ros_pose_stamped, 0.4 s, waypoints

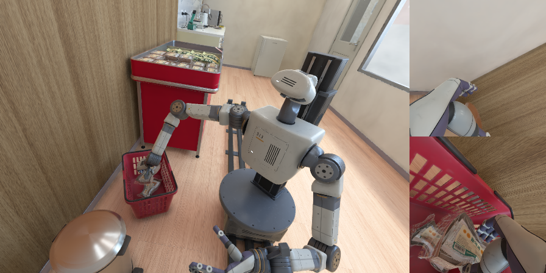R 425 -577 201, -40 -18 -90, 62 -77 -13, 55, tips 17 6 124, 21 76 126, 4 77 126, -12 80 122, -28 70 109. L 579 123 577, 30 -94 13, -95 -29 10, 96, tips 15 12 123, 21 -106 124, 4 -106 125, -13 -107 122, -28 -104 102. Base. Camera 810 271 1124, -60 -58 -55, -75 65 13
right_pose: {position: {x: 0.4248, y: -0.5766, z: 0.2014}, orientation: {x: 0.914, y: 0.338, z: -0.225, w: 0.014}}
right_gripper: {position: 0.0553}
right_thumb: {thumb_x: 0.0172, thumb_y: 0.0063, thumb_z: 0.1245}
right_index: {index_x: 0.0207, index_y: 0.0762, index_z: 0.1256}
right_middle: {middle_x: 0.0038, middle_y: 0.0770, middle_z: 0.1262}
right_ring: {ring_x: -0.0122, ring_y: 0.0797, ring_z: 0.1218}
right_little: {little_x: -0.0277, little_y: 0.0703, little_z: 0.1094}
left_pose: {position: {x: 0.5790, y: 0.1232, z: 0.5771}, orientation: {x: 0.550, y: -0.360, z: 0.585, w: 0.474}}
left_gripper: {position: 0.0960}
left_thumb: {thumb_x: 0.0150, thumb_y: 0.0120, thumb_z: 0.1231}
left_index: {index_x: 0.0211, index_y: -0.1056, index_z: 0.1242}
left_middle: {middle_x: 0.0040, middle_y: -0.1062, middle_z: 0.1253}
left_ring: {ring_x: -0.0126, ring_y: -0.1069, ring_z: 0.1215}
left_little: {little_x: -0.0281, little_y: -0.1044, little_z: 0.1022}
base: {forward: 0.0000, left: 0.0000, turn_left: 0.000}

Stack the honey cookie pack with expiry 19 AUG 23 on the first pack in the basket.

right_pose: {position: {x: 0.4251, y: -0.5766, z: 0.1228}, orientation: {x: 0.914, y: 0.338, z: -0.224, w: 0.015}}
right_gripper: {position: 0.0465}
right_thumb: {thumb_x: 0.0151, thumb_y: 0.0167, thumb_z: 0.1243}
right_index: {index_x: 0.0207, index_y: 0.0676, index_z: 0.1245}
right_middle: {middle_x: 0.0038, middle_y: 0.0715, middle_z: 0.1246}
right_ring: {ring_x: -0.0123, ring_y: 0.0781, ring_z: 0.1217}
right_little: {little_x: -0.0276, little_y: 0.0703, little_z: 0.1094}
left_pose: {position: {x: 0.5789, y: 0.1233, z: 0.5771}, orientation: {x: 0.550, y: -0.360, z: 0.585, w: 0.475}}
